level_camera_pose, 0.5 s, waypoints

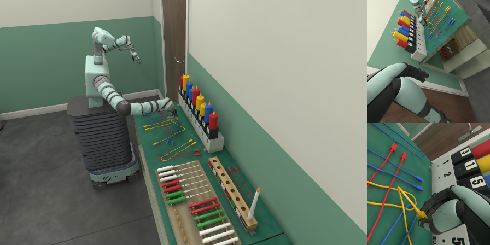R -64 1005 1404, 22 97 -3, 23 -2 97, 6, tips 12 30 104, 21 48 104, 6 49 105. L -432 837 2043, 15 98 13, -68 0 73, 81, tips 13 10 103, 18 -89 104, 3 -90 105. Base. Camera 1076, 0 60 80, 100 0 0
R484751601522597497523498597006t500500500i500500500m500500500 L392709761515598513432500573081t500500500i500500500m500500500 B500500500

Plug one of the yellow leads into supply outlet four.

R490751609523597503486500599000t502517493i498493497m499491495
